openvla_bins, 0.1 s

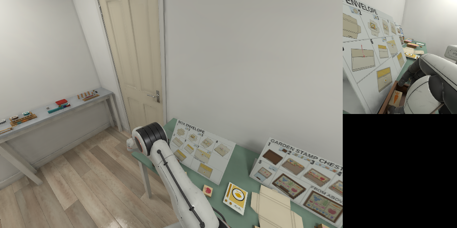R -8 328 926, 49 55 68, 79 5 -61, 36, tips 22 26 176, 22 106 178, 9 62 105, -14 57 94, -30 56 84. Base. Camera 844, 0 -82 -57

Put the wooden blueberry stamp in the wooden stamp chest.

131 129 127 126 129 126 69 128 128 128 128 128 128 128 128 128 128 128 128 128 128 128 128 128 128
